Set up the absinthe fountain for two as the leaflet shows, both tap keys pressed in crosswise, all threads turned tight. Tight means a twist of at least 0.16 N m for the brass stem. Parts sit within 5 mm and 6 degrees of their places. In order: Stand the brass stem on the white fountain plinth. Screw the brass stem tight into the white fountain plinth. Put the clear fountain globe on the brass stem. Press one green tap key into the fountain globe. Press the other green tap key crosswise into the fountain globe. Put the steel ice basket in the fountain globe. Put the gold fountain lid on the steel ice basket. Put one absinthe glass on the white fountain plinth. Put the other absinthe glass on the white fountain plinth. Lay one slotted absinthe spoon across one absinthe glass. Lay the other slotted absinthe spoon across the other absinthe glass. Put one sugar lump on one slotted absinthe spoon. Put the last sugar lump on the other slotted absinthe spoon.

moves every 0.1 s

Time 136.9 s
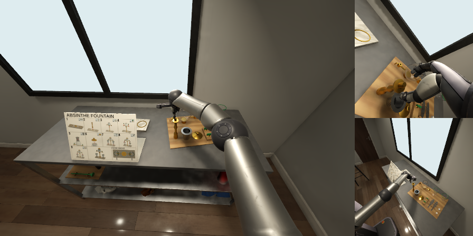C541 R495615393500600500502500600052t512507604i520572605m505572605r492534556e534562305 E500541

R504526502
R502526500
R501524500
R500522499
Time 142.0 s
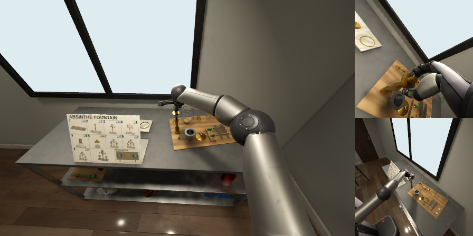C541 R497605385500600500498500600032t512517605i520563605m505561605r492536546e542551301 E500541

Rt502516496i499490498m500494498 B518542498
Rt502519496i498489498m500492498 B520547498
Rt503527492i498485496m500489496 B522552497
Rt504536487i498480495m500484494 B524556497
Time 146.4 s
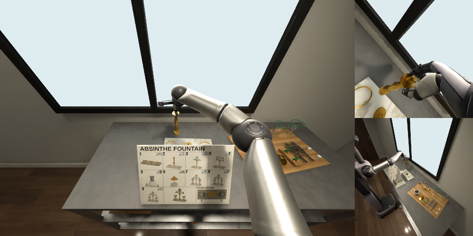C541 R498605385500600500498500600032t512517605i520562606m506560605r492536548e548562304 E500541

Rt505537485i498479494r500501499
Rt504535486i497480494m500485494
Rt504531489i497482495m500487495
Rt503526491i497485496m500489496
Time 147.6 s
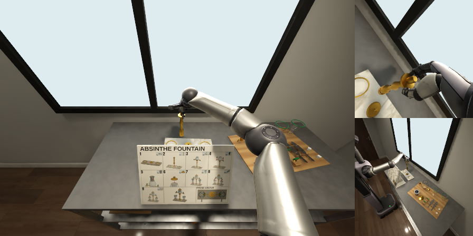C541 R506608384500600500486500599031t513517605i520563606m505560605r492537547e560565302 E500541

R537512486501484501500
R527511488500487501500t504537485i498479494m499485494e531514488
R515508491500492500500t504533488i498481495m500486495
Rt504527491i498484496m501489496
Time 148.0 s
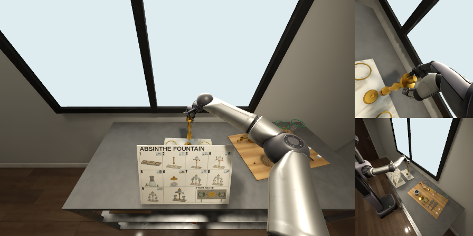C541 R518613380500600500468500595031t512517605i520562606m505559605r492537547e571569298 E500541

Rt503522494i498487497m501492497
Rt503517496i498490498m501494498
Rt502514497i498491498m500495499
Rt502514497m500496499
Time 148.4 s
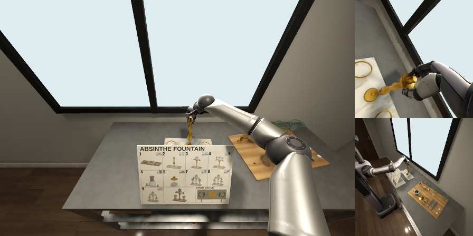C541 R519614380500600500468500595032t513516605i520563606m506560605r492537547e572570298 E500541

Rt502518496i499488498m500494498
Rt503527492i498484496m500489496
Rt504538485i498478494m499483494
Rt504538484m499483493
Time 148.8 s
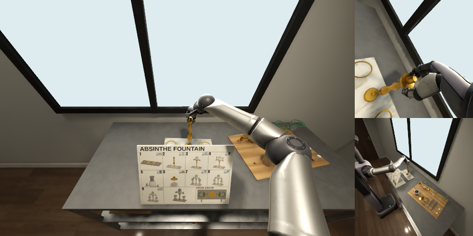C541 R519614380500600500468500595031t513517605i520563606m505560605r492537547e572570298 E500541

Rt504537485m499484494
Rt504535486i498479494m500486494
Rt503531489i498482495m500487495
Rt502526492i498485496m501490496
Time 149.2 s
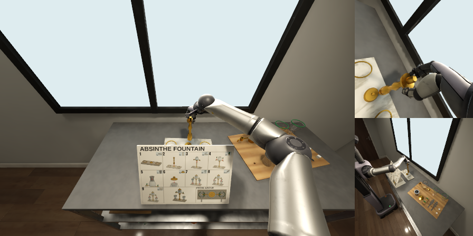C541 R519614380500600500468500595031t513518605i521563606m505559605r492537547e572570298 E500541

Rt502520495i498488498m501493498
Rt501516496i498490498m500495498
Rt501513497i498491498m500496499
Rt501512498
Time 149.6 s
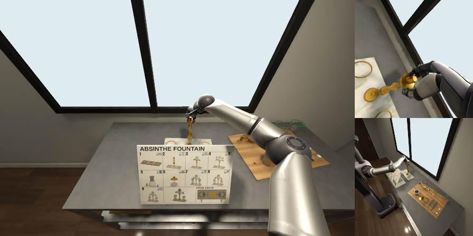C541 R519614380500600500468500595032t512517605i520563606m505561605r492537547e572570298 E500541

Rt502517496i498488497m500493498
Rt503526492i498484496m500489496r500499500
Rt504536486i498480494m499485494
Rt504538485i498479494m499485494
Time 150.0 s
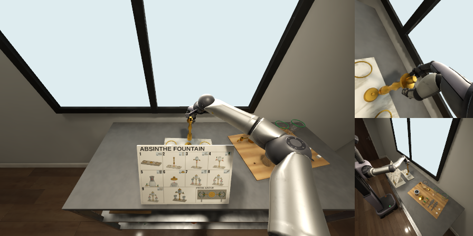C541 R519614380500600500468500595031t512517605i520562605m506560605r492536547e572570298 E500541

Ri498478494m499484494
Rt505536485i497479494m500485494r500501500
Rt505533488i497481495m500487495
Rt504527491i498484496m500489496
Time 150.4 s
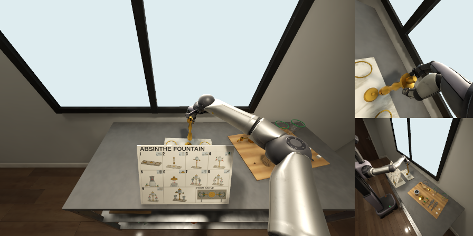C541 R519614380500600500468500595031t512517605i520563606m505559605r492536547e572570298 E500541

Rt503523493i499487497m500492497
Rt502519495i499488498m500494498
Rt502517496i498490498m500495498
Rt502515497m500495499
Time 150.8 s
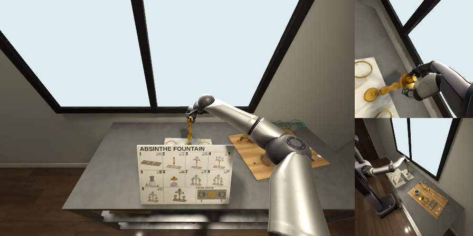C541 R519614380500600500468500595032t512517605i520563606m505560605r492537547e572570298 E500541

Rt502517496i498488497m500494498
Rt502524493i498485496m500490497
Rt504533488i498481495m500486495
Rt504536486i498479494m500485494
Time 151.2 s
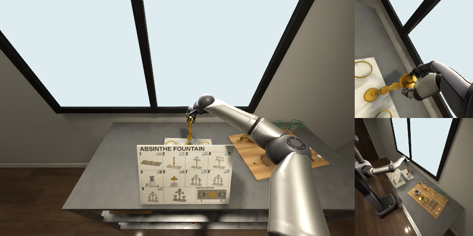C541 R519614380500600500468500595031t512517605i520563605m505559605r492537547e572570298 E500541

Rt504537485
Rt504536486
Rt504534487i497480494m499487495
Rt504530490i498483496m499488496
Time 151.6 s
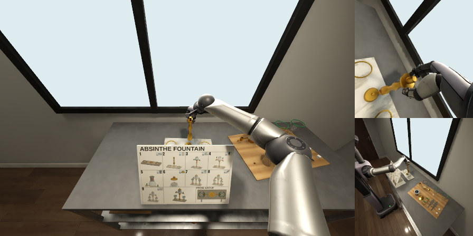C541 R519614380500600500468500595031t512517605i520563605m506559605r492537547e572570298 E500541

Rt503525493i498485497m500491497
Rt503522494i498487497m500492497
Rt502518496i498489498m500494498
Rt502516497i498490498m500495499
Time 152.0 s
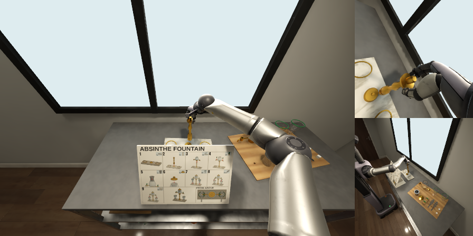C541 R519614380500600500468500595032t513517605i520563606m506560605r492537547e572570298 E500541

Rt502517496i499489497
Rt502522494i499486497m500492498
Rt503527492i498484496m500490496
Rt503531489i498482495m500488495
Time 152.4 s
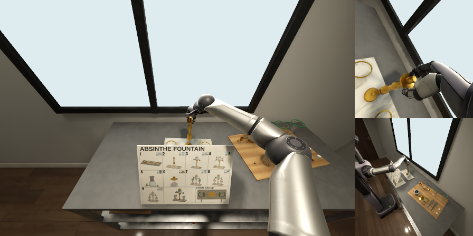C541 R519614380500600500468500595032t513517605i520563606m506560605r492537547e572570298 E500541

Ri498481495m500487495
Rt503532488
hold
Rt503530490m499488496
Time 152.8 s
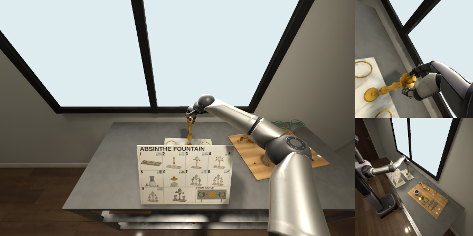C541 R519614380500600500468500595031t512518605i521563606m506560605r492537547e572570298 E500541

R498497497t503527491i497484496m499489496
R498497495t503523493i497486497m499491497
R497498492t503520495i498488498m500493498
R496499488t502518496i498489498m500494498
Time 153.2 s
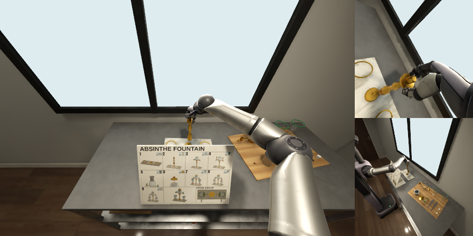C541 R518614379500600500468500595032t513517605i520563606m505560605r492537547e573570297 E500541

R495500485t502517496
R494501484t501516496m500495498
R494501484t502519495i499487497m500494498
R495500487t502526492i498483496m500490496
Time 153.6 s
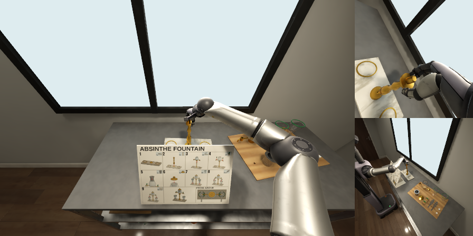C541 R517615375500600500468500595032t513517605i520563606m506560605r492537547e575569296 E500541

R497499490t503533488i498480495m499486495
Rt503534487i498479494m499485495
R498498496
Rt504532488i498480494m500487495
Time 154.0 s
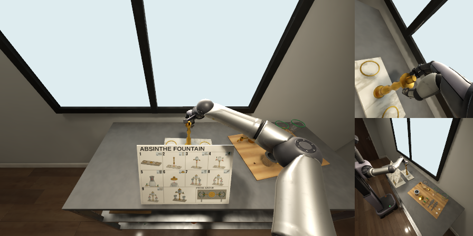C541 R517616372500600500468500595030t512518605i521563606m505559605r492537547e576569295 E500541

Rt504529490i497483496m500489496
Rt504524493i497485497m500491497
Rt503520495i498487498m500493498
Rt502517496i499489498m501495498
